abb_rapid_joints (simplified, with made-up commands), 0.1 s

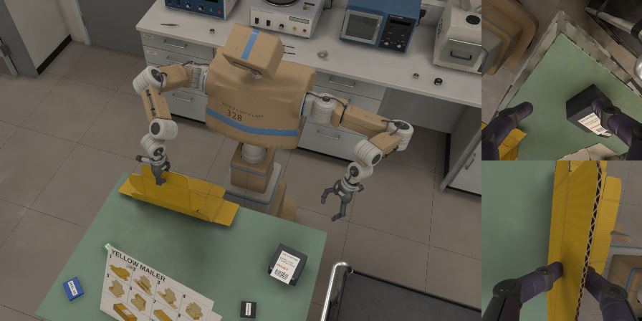R joints 128 13 -132 77 -71 46 -37, 437 -233 1120, -10 -1 -99, -99 -6 10, 0, tips 0 -5 143, 0 8 146. L joints 91 85 -74 122 -84 13 -10, 324 403 1061, 22 -27 -94, 77 64 0, 66, tips 0 42 146, 0 -41 147. Torso joints 575. Base. Camera 1264 347 2506, -58 -19 -79, -32 95 1
T_ROB_R: MoveAbsJ [127.5,12.8,-131.9,77.5,-71.3,46.4,-36.8], v10, fine, tool0;
T_ROB_R: g_MoveTo 0.0;
T_ROB_R: Set_thumb [0.0,-4.5,143.5];
T_ROB_R: Set_index [0.0,7.6,145.6];
T_ROB_L: MoveAbsJ [91.3,84.7,-74.2,122.3,-83.8,12.8,-9.8], v10, fine, tool0;
T_ROB_L: g_MoveTo 65.8;
T_ROB_L: Set_thumb [0.0,41.6,146.1];
T_ROB_L: Set_index [0.0,-40.8,146.9];
Set_torso [575.1];
Set_base [0.0,0.0,0.0];

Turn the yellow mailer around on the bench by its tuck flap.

T_ROB_R: MoveAbsJ [125.1,14.0,-131.0,79.0,-69.9,43.3,-35.0], v150, fine, tool0;
T_ROB_R: Set_thumb [0.0,22.4,126.4];
T_ROB_R: Set_index [0.0,-37.1,107.6];
T_ROB_L: g_MoveTo 66.0;
T_ROB_L: Set_thumb [0.0,41.9,146.1];
T_ROB_L: Set_index [0.0,-41.1,147.0];
Set_base [0.0,0.1,0.0];
